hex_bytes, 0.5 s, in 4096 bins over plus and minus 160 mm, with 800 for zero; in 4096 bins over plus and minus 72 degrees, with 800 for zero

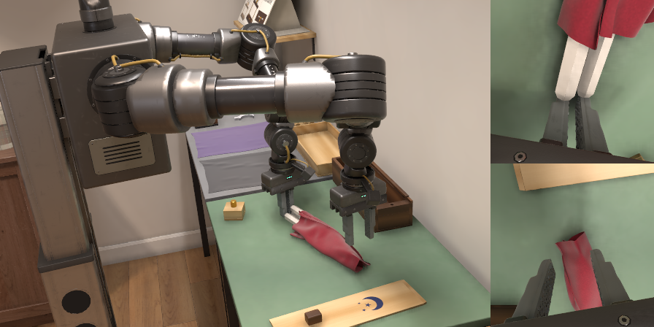R 178 661 1064, 0 100 0, -92 0 -40, 40. L 34 734 1334, 0 100 0, -85 0 -53, 9. Base. Camera 749, -4 40 91, 99 10 0

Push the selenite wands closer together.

800800800800800800A3F90E7FA801800800800E9A800800800
